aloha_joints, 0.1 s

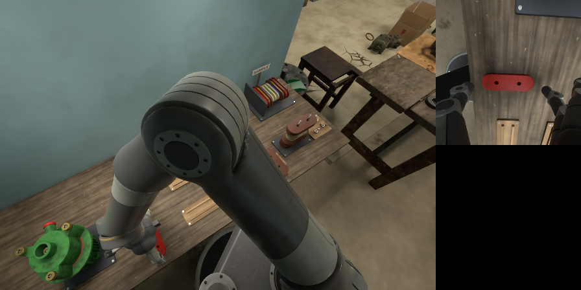R joints -76 40 33 122 -54 35 73, -52 431 50, 0 1 -100, 48 88 1, 142, tips 0 -84 176, 30 125 157, 0 81 178, -30 122 159. Torso joints 794. Base. Head 29 60. Camera -2 189 846, 44 24 -87, 49 -87 0
[-1.328, 0.701, 0.570, 2.132, -0.944, 0.603, 1.280, 0.93, 0.000, -0.084, 0.176, 0.030, 0.125, 0.157, 0.000, 0.081, 0.178, -0.030, 0.122, 0.159, 0.794, 0.000, 0.000, 0.000, 0.507, 1.049]

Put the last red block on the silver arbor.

[-1.362, 0.736, 0.528, 2.127, -0.971, 0.560, 1.327, 0.93, 0.000, -0.084, 0.176, 0.030, 0.126, 0.156, 0.000, 0.081, 0.178, -0.030, 0.125, 0.156, 0.794, 0.000, 0.000, 0.000, 0.507, 1.049]
